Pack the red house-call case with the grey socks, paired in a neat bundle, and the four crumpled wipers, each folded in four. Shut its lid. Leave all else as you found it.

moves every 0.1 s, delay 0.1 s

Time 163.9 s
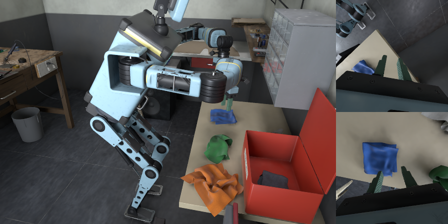C529 R573647522500600501523501403050e540589453 L580637596498599490589506546030e548582672

R495519500501515501500
R496519500501515500500
R496519499501515500500
R496519499501515500500e498509498
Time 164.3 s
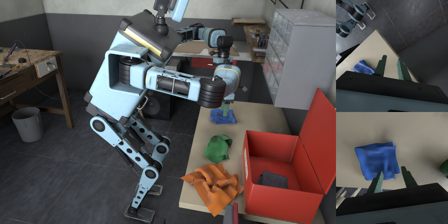C529 R572655522500600502501502400050e539594452 L580637596498599490589506546030e548582672

R497521500501511500500e498509498
R498523501501507500500e498511499
R499520500500504500500
R500514500
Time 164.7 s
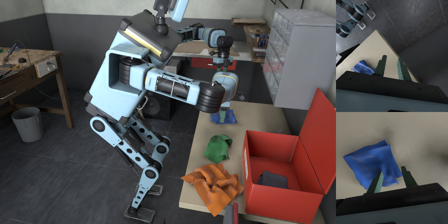C529 R570665522500600504485504401050e538598452 L580637596498599490589506546030e548582672

R500507500
R500503500
hold
hold
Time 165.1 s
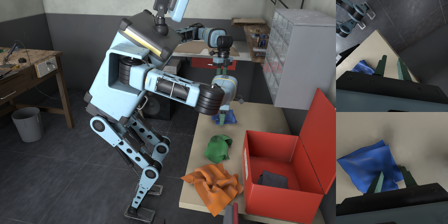C529 R570667522501600504485504401050e538599452 L580637596498599490589506546030e548582672

R500503501500500500490
R500503503500500500490
R500503503499500500490
R501503503499500500490
R501503503499499501490
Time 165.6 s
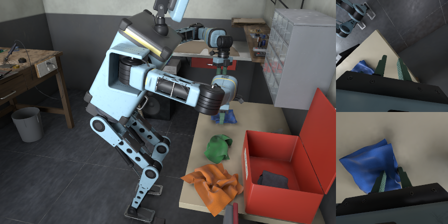C529 R571667524501600504485505401030e539599453 L580637596498599490589506546030e548582672

R500503503499499501490
R500503501499500500490
R500503500500500500490
R500503499500500500492
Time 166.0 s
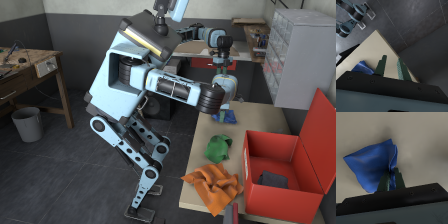C529 R571667525501600504485504401012e539599454 L580637596498599490589506546030e548582672

R499504499499500501494
hold
hold
R499504499500500500500
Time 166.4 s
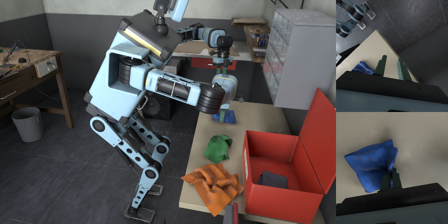C529 R571666525501600504485504401006e539599454 L580637596498599490589506546030e548582672

hold
R499504500500500501490
R499503500
R499497499499500501500
